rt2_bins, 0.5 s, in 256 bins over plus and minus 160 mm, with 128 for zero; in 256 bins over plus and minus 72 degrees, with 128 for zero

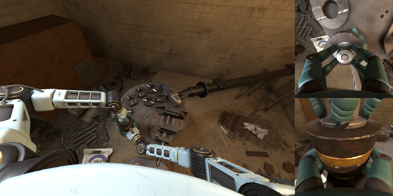R 359 205 783, 64 73 -26, 75 -66 0, 100, tips 19 -58 133, 19 58 131, -19 49 132, -19 -49 132. L 357 208 875, 0 0 -100, -2 -100 0, 32, tips 24 24 130, 19 -24 131, -19 -21 131, -19 25 132. Base. Head 9 54. Camera 121 10 1472, 58 9 -81, 15 -99 0

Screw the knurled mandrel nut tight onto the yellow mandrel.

0 129 129 128 128 128 128 0 128 116 125 128 143 126 128 154 126 128 103 126 129 129 127 128 128 128 122 127 155 135 128 93 139 128 93 138 128 165 139 128 128 128 128 128
